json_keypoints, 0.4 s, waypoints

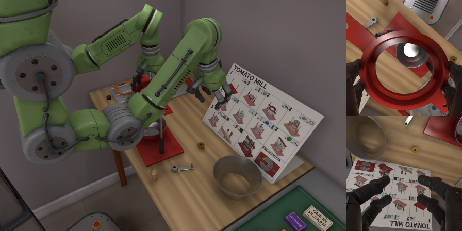R 521 -299 304, 32 0 -95, 0 100 0, 44, tips 19 -30 147, 18 30 146, -18 30 147, -18 -30 147. L 457 -81 271, 1 0 -100, -34 94 0, 126, tips 19 73 146, 18 -72 146, -18 -73 146, -18 72 146. Base. Camera -40 -653 794, 55 52 -65, 69 -73 0
{"right": {"points": [483.2, -298.4, 418.1, 521.1, -330.5, 304.3, 521.1, -267.0, 304.1], "thumb": [18.6, -29.9, 146.8], "index": [18.4, 29.7, 146.5], "middle": [-18.4, 29.6, 146.7], "ring": [-18.4, -30.1, 146.7]}, "left": {"points": [456.3, -81.0, 390.7, 432.6, -12.3, 270.6, 481.6, -149.9, 270.9], "thumb": [18.6, 72.9, 146.0], "index": [18.4, -72.0, 146.3], "middle": [-18.4, -72.7, 146.0], "ring": [-18.4, 71.7, 146.4]}, "base": [0.0, 0.0, 0.000]}

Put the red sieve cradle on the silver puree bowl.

{"right": {"points": [485.5, -299.6, 416.8, 523.2, -331.7, 302.9, 523.2, -267.9, 302.8], "thumb": [18.6, -29.7, 146.8], "index": [18.4, 30.1, 146.9], "middle": [-18.4, 29.9, 146.8], "ring": [-18.4, -29.7, 147.0]}, "left": {"points": [456.6, -44.7, 372.5, 434.2, 18.5, 252.5, 479.9, -107.8, 252.6], "thumb": [16.0, 46.9, 151.0], "index": [21.4, -25.0, 151.3], "middle": [-16.4, -23.7, 151.0], "ring": [-16.4, 19.7, 150.4]}, "base": [-0.2, 0.1, 0.000]}
